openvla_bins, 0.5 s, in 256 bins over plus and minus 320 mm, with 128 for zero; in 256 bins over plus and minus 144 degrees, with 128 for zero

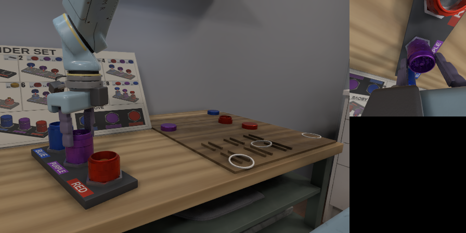R -181 32 472, -3 98 22, -28 20 -94, 51. Base. Camera 206, 2 -98 -21

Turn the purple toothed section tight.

134 130 122 127 174 138 147 128 128 128
